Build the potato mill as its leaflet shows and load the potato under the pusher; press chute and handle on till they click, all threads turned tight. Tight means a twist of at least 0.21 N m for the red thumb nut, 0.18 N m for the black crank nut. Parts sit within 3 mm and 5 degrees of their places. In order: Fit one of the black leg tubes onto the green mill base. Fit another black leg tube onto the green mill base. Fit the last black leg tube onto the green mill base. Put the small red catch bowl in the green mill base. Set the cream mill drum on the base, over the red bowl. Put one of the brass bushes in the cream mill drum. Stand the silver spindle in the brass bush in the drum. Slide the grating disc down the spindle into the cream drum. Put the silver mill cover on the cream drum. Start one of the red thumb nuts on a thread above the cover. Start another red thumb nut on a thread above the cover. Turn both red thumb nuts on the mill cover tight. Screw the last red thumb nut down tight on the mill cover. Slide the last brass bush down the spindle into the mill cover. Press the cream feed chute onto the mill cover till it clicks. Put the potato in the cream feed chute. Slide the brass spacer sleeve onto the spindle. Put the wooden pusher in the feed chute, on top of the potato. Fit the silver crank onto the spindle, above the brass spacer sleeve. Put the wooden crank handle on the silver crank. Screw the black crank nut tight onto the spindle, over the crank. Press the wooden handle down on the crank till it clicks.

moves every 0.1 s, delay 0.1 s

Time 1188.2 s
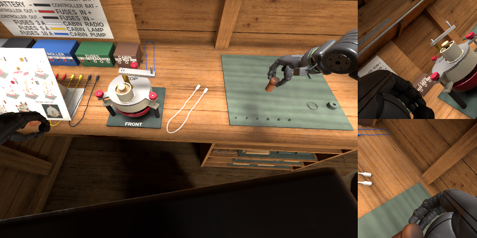C560 R577599340499600499477500597024t512521604i520557606m505558605r492536548l482535543e626551254 L398606298516591539466543416018t513477604i519445605m505447606r491464547l482465543e376549194

R432484505500479501500e486501546 Le501500500
R432485505500479501500e483499548 Le501500500
R432485505500479501500e480497550
R432485505500480501500e475498552
R432485506501481501500e471497551
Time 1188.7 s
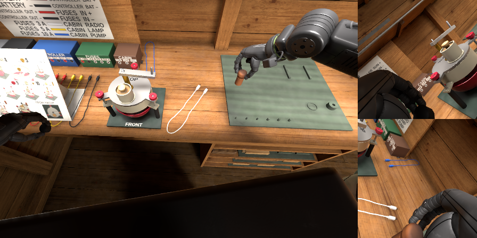C560 R548594343499600499448500586024t512521604i520557606m505558605r492536548l482535543e620552273 L398607298516591539466543416018t513477604i519445605m505447606r491464547l482465543e376550194

R432485505501482501500e466497549
R432485505501482501500e461494549
R432486505500483501500
R432486506500484501500
R432486506500486501500
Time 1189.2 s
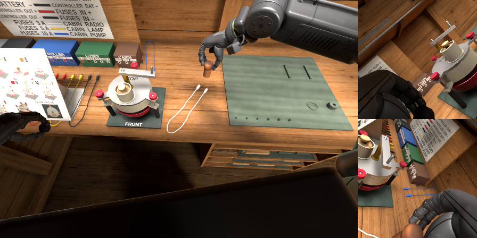C560 R520587346499600498428500569024t512521604i520557606m505558605r492536548l482535543e606550294 L398606298516591539466543416018t513477604i519445605m505447606r491464547l482465543e376549193

R432486505501487501500
R432487505501488501500
R433487505501489501500e443492530
R438489505e446491524
R446491504501496501500 Le499496503
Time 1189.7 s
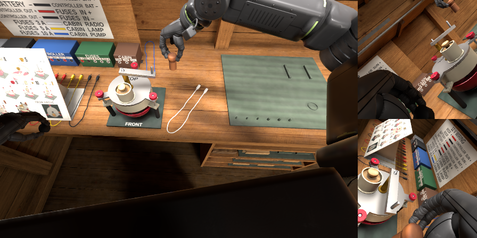C560 R491582348499600498416500555024t512521604i520557606m505558605r492536548l482535543e584548310 L398606298516591539466543416018t513477604i519445605m505447606r491464547l482465543e377549193

R459494503501498501500
R471496502
R485498501
R494499500
hold
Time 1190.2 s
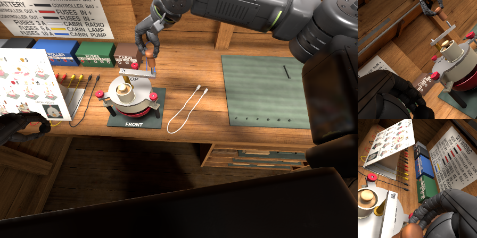C560 R477581350499600498415500553024t512521604i520557606m505558605r492536548l482535543e569546316 L398607298516590539466543416018t513477604i519445605m505447606r491464547l482465543e377549193

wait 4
R502500499
R503500499
hold
R503499499
hold
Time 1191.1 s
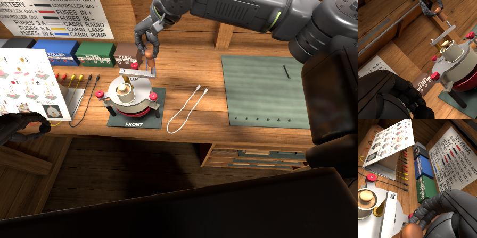C560 R477581350498600499415499553024t512521604i520557606m505558605r492536548l482535543e569546316 L398606298516590539466543416018t513477604i519445605m505447606r491464547l482465543e377549193

hold
hold
R502500499500500502500
R503501498500500504500
R504501498501500506500
R505501498501500507500
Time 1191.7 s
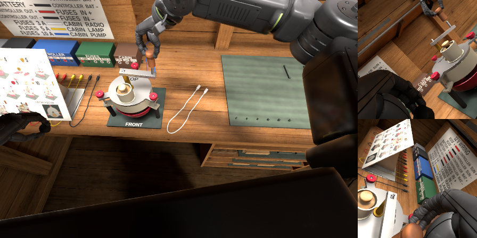C560 R477581350495600499415496553024t512521604i520557606m505558605r492536548l482535543e571547315 L398606298516590539466543416018t513477604i519445605m505447606r491464547l482465543e377549193

R505501498501500507500
R504501498500500506500
R502501498500500504500
hold
hold
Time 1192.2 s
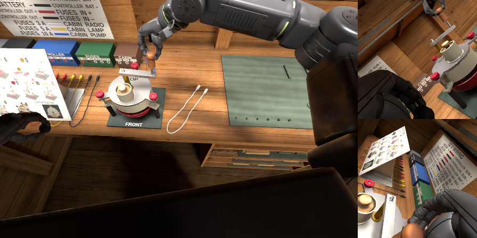C560 R478582349487599499416490553024t512521604i520557606m505558605r492536548l482535543e574550315 L398606298516590539466543416018t513477604i519445605m505447606r491464547l482465543e377549193

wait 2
R502500499
hold
R502501499
R502502499
R501503499
R501504499t500508498i499494498r499500499
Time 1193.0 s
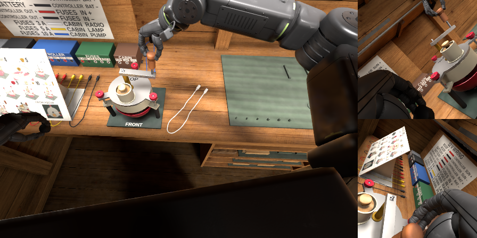C560 R478582349487599499416490553024t512521604i520557606m505558605r492536548l482535543e574550314 L398606298516590539466543416018t513477604i519445605m505447606r491464547l482465543e377549193

R501504499
R501503499
hold
hold
hold
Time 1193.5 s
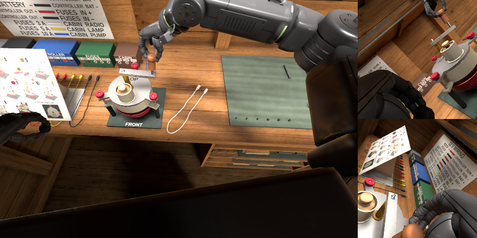C560 R478584349487599499416490553023t511521604i520556605m505558605r491536547l482535543e574551315 L398606298516590539466543416018t513477604i519445605m505447606r491464547l482465543e377549193

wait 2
R500505498501500500500
R499511498501500499500
R499515499501500499500
R499515499
R500511499
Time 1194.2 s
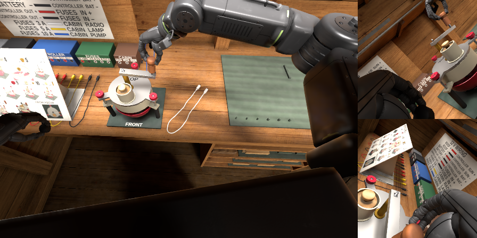C560 R477588349488599500416490553023t511521604i520556605m505558605r491536547l482535543e574553315 L398606298516590539466543416018t513477604i519445605m505447606r491464547l482465543e377549193

hold
Rt502508498i499495499
hold
hold
Rt501504500i500497500m500498500
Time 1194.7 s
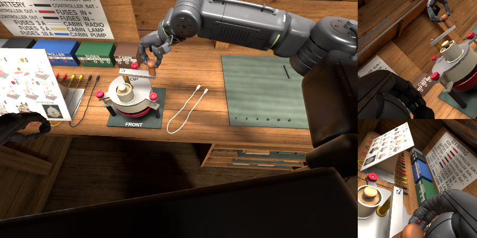C560 R477590349488599501416490553024t512521604i520557605m505558605r491536547l481535543e574554315 L398606298516590539466543416018t513477604i519445605m505447606r491464547l482465543e377549193

Rt499500500i500499500m500499500
Rt499499500i500501500m500501500
Rt499499500i500502500m500502500
Rt500498500i500503500m500503500
Rt500497500i500503500m500503500
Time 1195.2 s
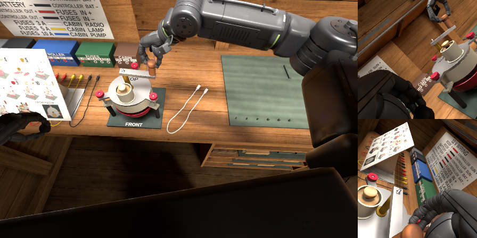C560 R477590349488599501416490553028t511519604i520559605m505559605r491536547l481535543e574553315 L398606298516590539466543416018t513477604i519445605m505447606r491464547l482465543e377549193

Rt501493500i500508500m500508500r500498502l500500501
Rt501493500r501498503l501498503
Ri500506500r500498506l501498505
Rr500499505l500499503
Rl500500501
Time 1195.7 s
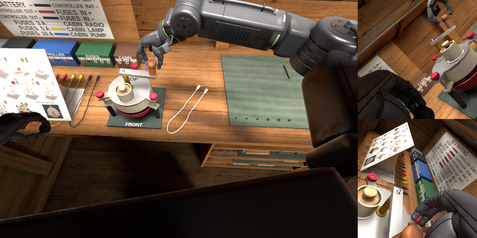C560 R477590349488599501416490553043t512511604i520567606m505567605r492534552l482533547e574553315 L398606298516590539466543416018t513477604i519445605m505447606r491464547l482465543e377549193

Rr500500502l500500501
R502496499r500500502
R502491499
R503484499l501500501
R504478499l501500501
R504476499l500500502
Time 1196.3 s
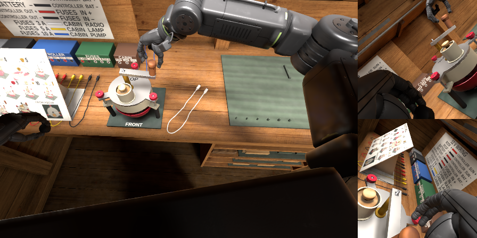C560 R477587349488599501416490553044t512511604i520567606m505567605r491533555l482533548e574552315 L398606298516590539466543416018t513477604i519445605m505447606r491464547l482465543e377549193

R503478499l500500501
R503485499
hold
hold
hold
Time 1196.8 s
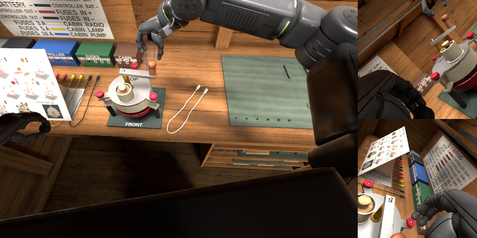C560 R478580349488599500416490553044t512511604i520567606m505567605r491534555l482533550e574549315 L398606298516590539466543416018t513477604i519445605m505447606r491464547l482465543e377549193

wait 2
Rt500499500i499502500m500499500
Rt500494501i497508501m500487494
Rt500486500i495515500m499476481
Rt501482499i495518498m500473466
Rt501485498i495513497m501482466
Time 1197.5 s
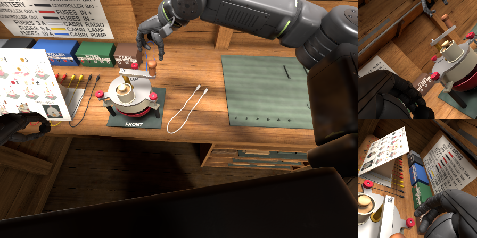C560 R478580349488599501416490553049t512502605i517579606m504548593r491534555l482533550e574549315 L398606298516590539466543416018t513477604i519445605m505447606r491464547l482465543e377549193

Ri497507498m501493480
Rt500496499m500498493
Rm500500496
hold
R501498499 L501498499
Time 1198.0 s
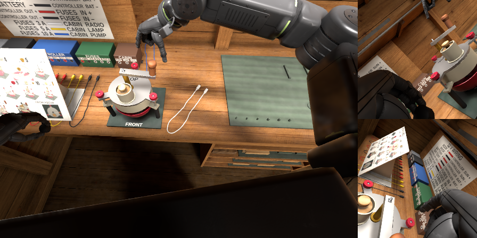C560 R478580349488599500416490553060t513490603i513589604m505537563r491534555l482533550e574549315 L398606298516590539466543416018t513477604i519445605m505447606r491464547l482465543e377549193

R501493499e499491500 L501493499e500495501
R501486499e499484500 L501486499e500488500
R501477499e499479500 L501477499e500481500
R502472499e499476500 L502472499e500476500
R502474499e499477500 L502473499e499476500
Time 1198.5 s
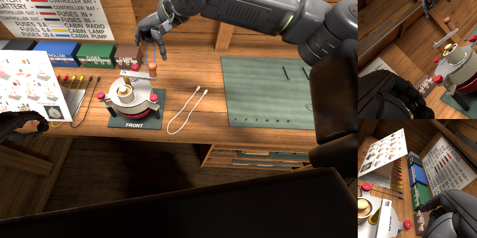C560 R478578349488599500416490553061t513490603i513589604m505537563r491534555l482533550e574547314 L398604298516590539466543416018t513477604i519445605m505447606r491464547l482465543e377548193

R502474499e499475500 L502474499e499475501
R501474499e499475500 L501474499e499475501
R501473499e499474500 L501473499e499474501
R501472498e499473500 L501472499e499473501
R502472498e499472500 L501471499e499472501
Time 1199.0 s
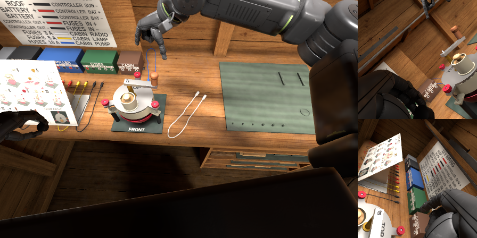C560 R478578349488599500416490553061t513490603i513589604m505537563r491534555l482533550e574547314 L398604298516590539466543416018t513477604i519445605m505447606r491464547l482465543e377548193

R502472499e499472500 L501471499e499472502
R502472499e499472500 L501472499e499472501
R501473499e499473500 L501473499e499473501
R501475499e499475500 L501475499e499475502
R501480499e499478500 L502480499e498478503
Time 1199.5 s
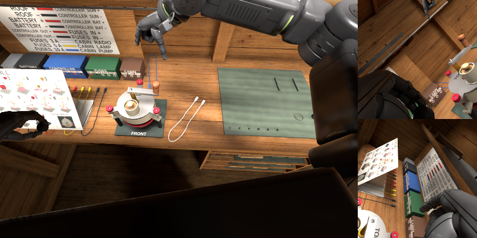C560 R478578349488599500416490553061t513490603i513589604m505537563r491534555l482533550e574547314 L398604298516590539466543416018t513477604i519445605m505447606r491464547l482465543e377548193

L502488499
hold
hold
L501498499
hold
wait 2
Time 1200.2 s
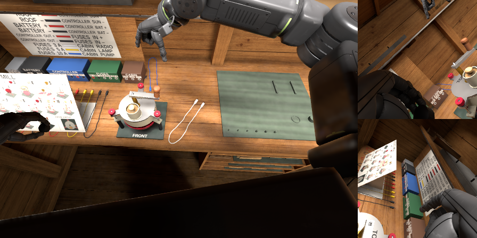C560 R478579349488599501416490553061t513490603i513589604m505537563r491534555l482533550e574548314 L398606298516590539466543416018t513477604i519445605m505447606r491464547l482465543e377548193

hold
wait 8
R506507499499502502500t500509501i500490501 L506497505
R512516499497505505500t500515502i500485502 L511495514499501501500
R518529499493511512500t500515501i500484501 L518496528497502502500
R522539500489516519500t500513500i500487500 L525499541495504503500e482488556
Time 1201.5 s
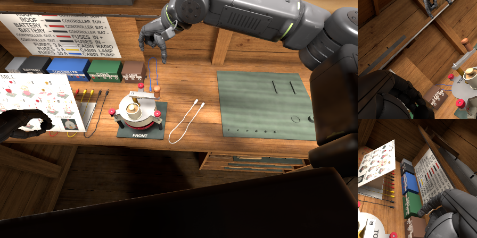C560 R480584349483599498419487557041t513502605i513575605m505537563r491534555l482533550e578552314 L400605302515591538465541416018t513477604i519445605m505447606r491464547l482465543e375545199

R523544500485521524500t500510500i500494500 L531503551493506504500e483508566
R522545500483524527500t500506500i500495500 L533504557492506504500
R520544498482525528500t500502500i500498500 L532505558491506505500
R517542497482525529500t500505500i500493500m500500498r500500499l500500499 L532505558490506507500
R516542496482525529500t500502500i500498500m500500499r500500501l501500500 L536506555489507508500
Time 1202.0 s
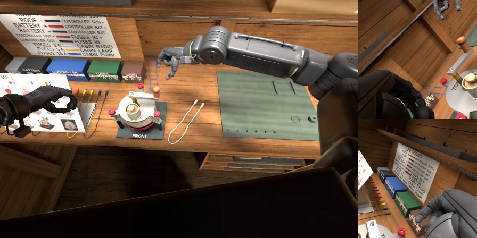C560 R487600349450586489446479582028t513511605i513567605m505537563r491534555l482533550e589566305 L412607322514596526455529415018t513477604i519445605m505447606r491464547l482465543e369553220

R514543497482525529500t500504500i500495500r500501500 L541507552488507508500e518546579
R512546497483525529500t500499500i500502500m500500501r500500501l500500501 L548508547488508508500e525535579
R509549498483525529500 L554510541489508508500e530526575
R503550498484523526500 L558512532490508508500
R497548497486520522500 L560514525491507507500
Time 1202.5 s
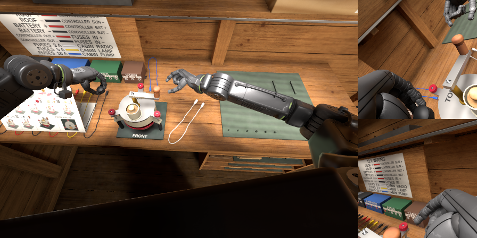C560 R490618348417555495486488598025t513513605i513565605m505537562r491534556l482533550e594591290 L430612341506600508444510418018t513477604i519445605m505447606r491464547l482465543e376571251

R491538498491515515500 L554516519493506506500
R488526498495509509500 L546517516495504504500
R490514499 L532518511497503503500
L519516507
L509512503
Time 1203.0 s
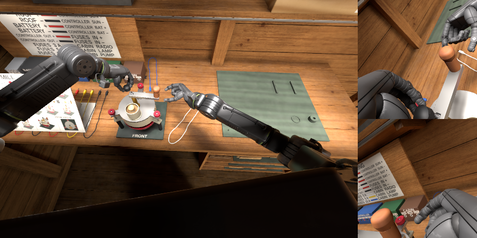C560 R486630348408539503503498600026t513513605i513566605m505537562r491534556l482533550e585610277 L449619349500600498438498421018t513477604i519445605m505447606r491464547l482465543e389578271

hold
hold
hold
hold
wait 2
R499499499
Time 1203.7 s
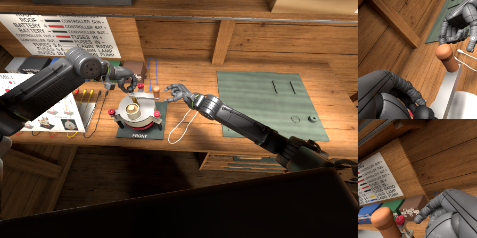C560 R486630348408539504503498600026t513513605i513566605m505537562r491534556l482533550e584611276 L450622350499600498438498422018t513477604i519445605m505447606r491464547l482465543e391579272

hold
hold
hold
R493502500
R487505500
R482508500499500500500
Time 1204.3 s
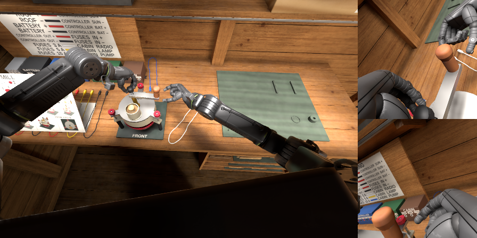C560 R484631349408539504503498600026t513513605i513566605m505537562r491534556l482533550e582612277 L450622350499600498438498422018t513477604i519445605m505447606r491464547l482465543e391579273

R480509500
R481508499
R484506499
R490504498500501500500 L501499499
hold
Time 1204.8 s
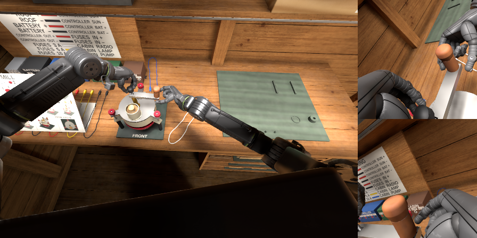C560 R477634349408539503503499600026t513513605i513566605m505537562r491534556l482533550e576614277 L450622350499600498438498422018t513477604i519445605m505447606r491464547l482465543e392579272

hold
Rt500503500i500497500
Rt500506500i500495500
hold
Rt500505500i500495500
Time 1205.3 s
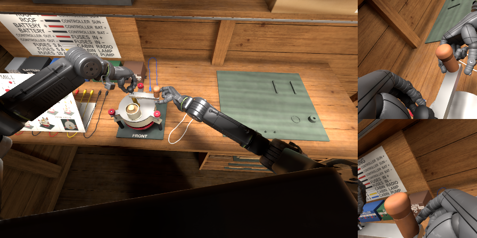C560 R476635349408539504504499600019t513517605i513562605m505537562r491534556l482533550e574616277 L450622350499600498438498422018t513477604i519445605m505447606r491464547l482465543e392579273

Rt500505500i500495500
Rt500505500i500495500
Rt500505500i500495500
Rt500505500i500495500
Rt500505499i500495499r500500499
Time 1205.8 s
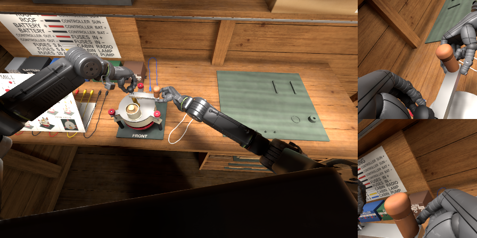C560 R476635349408539504504499600011t513523605i513556606m505537562r491534556l482533550e574616277 L450622350499600498438498422018t513477604i519445605m505447606r491464547l482465543e392579273

Rt501517494i502483494m500500498r500500498l501500498
Rt503528488i505473488m500500497r500500497
Rt504531485i506470485
Rt504532485i506470485m500500497r500500497l501500498
R501498499500500499500t503531486
R501497499500500497500m500500497r500500498l501500498
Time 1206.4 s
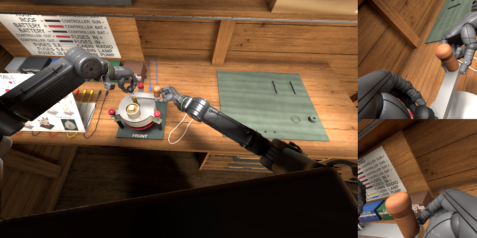C560 R476635349408539504504499600008t513525604i513555605m505537559r492533553l482533548e574616277 L450622350499600498438498422018t513477604i519445605m505447606r491464547l482465543e392579273

R500495499499500495500r500500498l500500498
R500493499499500494500
R500492499499500493500m500500498r500500498l500500498
R500493498499500493500
R500494498
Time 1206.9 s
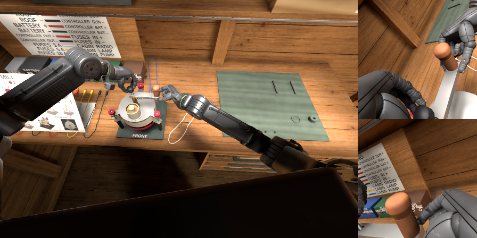C560 R476633349411545504504500600008t512525604i513555605m505537556r492533550l482533545e575614278 L450622350499600498438498422018t513477604i519445605m505447606r491464547l482465543e392579273

R500495499500500496500m500500498r500501498l500501499
hold
hold
hold
hold
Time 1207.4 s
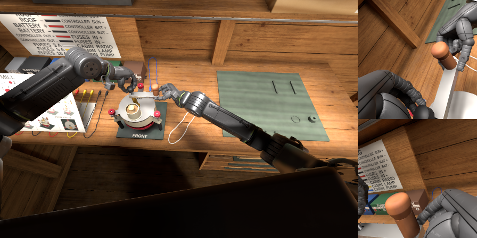C560 R476632349414550504504500600008t512525604i513555605m505537553r492534548l482534544e574613280 L450622350499600498438498422018t513477604i519445605m505447606r491464547l482465543e392579273

L501500499
L501501499501499501500
L501504499
L501506499
L500507499
L500507499
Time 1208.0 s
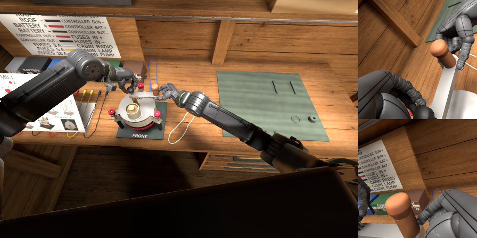C560 R476632349414550504504500600008t512525604i513555605m505537553r492534548l482534544e574613280 L450624350498600499439498421018t513477604i519445605m505447606r491464547l482465543e392580272

L500505499
hold
hold
hold
L501501498501500501500
L501503498
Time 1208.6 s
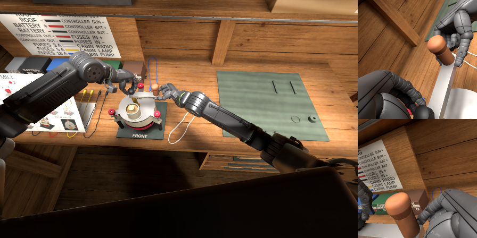C560 R476632349414550504504500600008t512525604i513555605m505537553r492534548l482534544e574613280 L450625350498600499439498421018t513477604i519445605m505447606r491464547l482465543e392581272

L501503498
L501502499
hold
hold
Le500496502
Le497485505
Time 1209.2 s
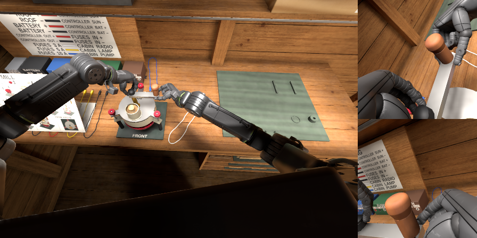C560 R476632349414550504504500600008t512525604i513555605m505537553r492534548l482534544e574613280 L450626350498600500439498421018t513477604i519445605m505447605r491464547l482465543e392581272

Le494472508
Le494464511
Le496461512
Le498459512
Le501459512
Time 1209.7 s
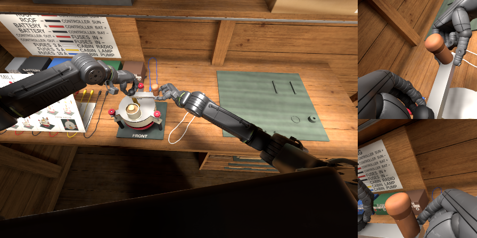C560 R476632349414550504504500600008t512525604i513555605m505537553r492534548l482534544e574613280 L450626350498600500439498421018t512477604i519446605m505447605r491464547l482465543e390570275

Le505457514
Le508458514
Re500499502 Le512459514
Le515458514
Le514469512
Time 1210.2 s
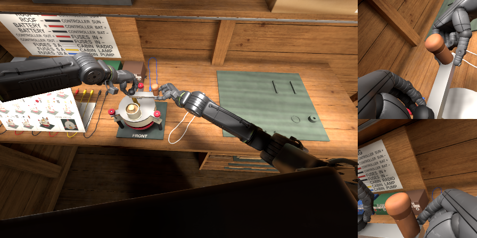C560 R476632349414550504504500600008t512525604i513555605m505537553r492534548l482534544e575613280 L450626350498600500439499421018t512477604i519446605m505447605r491464547l482465543e393549281

Lt502488497m500505499
hold
hold
hold
L500500498499514501500t501487497
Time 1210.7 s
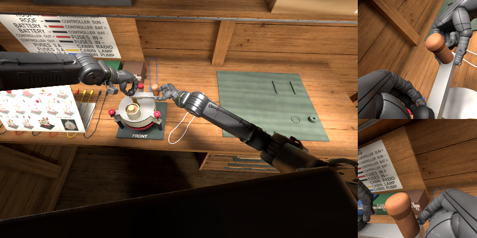C560 R476632349414550504504500600008t512525604i513555605m505537553r492534548l482534544e574613280 L450626350498600500439498421018t513477604i519446605m505447606r491464547l482465543e395545283

L501500499499527501500t501486496
L500500499499537500500i499507498
L500500499499547499500
L500500498498557498500
L501500498498566498500
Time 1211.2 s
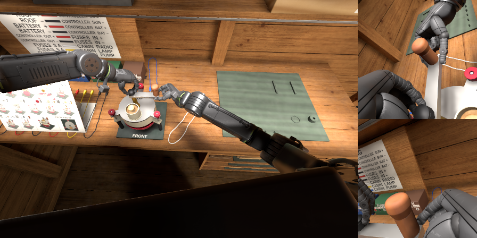C560 R476632349414550504504500600008t512525604i513555605m505537553r492534548l482534544e574613280 L450627350496600499415496448018t514477604i519445605m505447606r491464547l482465543e394553282

L501500498498570498500t499487497e548525533
L502499497498558497500t499494499i500504499m500503499
L502499497499537496500t500501500i500501500m500501500
L500499497500504497500t500501500i500499500m500499500
L499499497500471499500t500502500i500498500m500498500
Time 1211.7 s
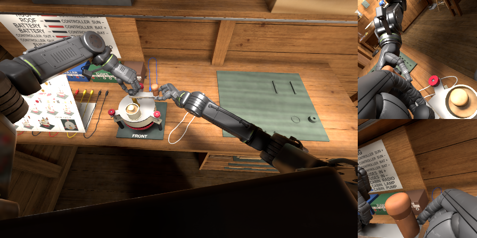C561 R476632349414550504504500600008t512525604i513555605m505537553r492534548l482534544e574613280 L450626350499600500404499529019t514477605i520444605m505447606r491464547l482465543e407563291

L498499497500447500500i500498500m500497500e459489473
L499499497500435500500t500501500
L500498497501436499500
L502498498501444499500e481466486
L503497498501451498500
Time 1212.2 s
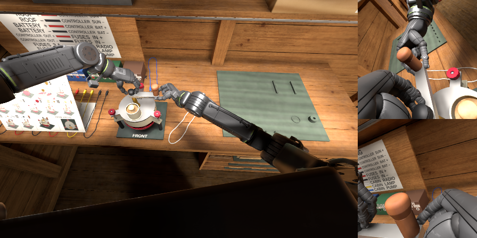C560 R476631349414550504504500600008t512525604i513555605m505537553r492534548l482534544e575613280 L450627350498600499409498458024t514479605i520442605m505443606r491464547l482465543e394555282

L502498498501455498500e502462501
L502498497501458499500m500499500r500501501l500500501e502479501
L502498497501458499500i500501500m500498500
L502498498501456499500r500500501
L501498500502447499500m500498499r500500501l500500501
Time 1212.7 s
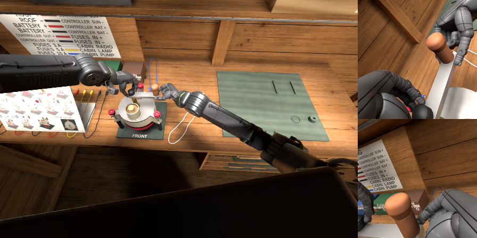C560 R476632349414550504504500600008t512525604i513555605m505537553r492534548l482534544e574613280 L450627349499600498452498412025t514479605i520442605m505442606r491465548l481465544e393548281

Rt505531486m500501499r500501499l500501499 L501498501502439500500r500500501e514517514
R501499499 L501498501502433500500i500501500m500499500
L501498501502436501500t499496500i500503500m501504500r500501507l501502506e534508527
L501498500502454501500t499494500i500505500m501505500e530500523
Rr499501500 L501498499501479501500i500505500m500506500r500501505
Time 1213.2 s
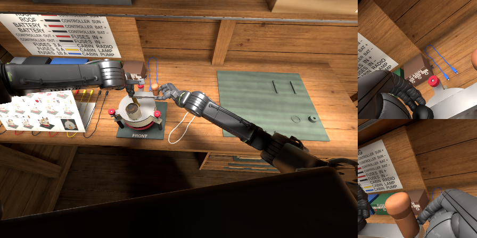C560 R476631349414550504504500600009t513525604i513555605m505538552r492535547l482535543e575613280 L450626350501600499528499404024t514479605i520443605m505441606r491465550l481466546e399553286

L500499498500513501500t500500499i500500499m500506500e496492497
L499499498500542501500t501495499i500502499m500502499
L499499498500560500500t501489497i499505499m500503498r500500498l500500498e474487479
L500499497500565500500t501483495i499508498m500504497l501500498
L500499498500557499500m500505498r500500497
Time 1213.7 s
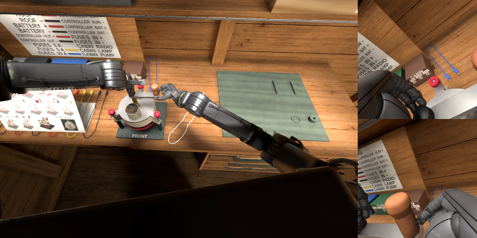C560 R476632349414550504504500600009t513525604i513555605m505538552r491536547l482535543e575613280 L450626350499600499510499401020t513477605i520444605m505446605r491466555l482467550e397550285

L501499499500548499500l501500498e499479497
L501499500501540499500t500486496m500506498r500500498
L500498501501537499500r500500498l500500498e504494503
L500498501501537500500r500500498l500500498
L500498500501539499500
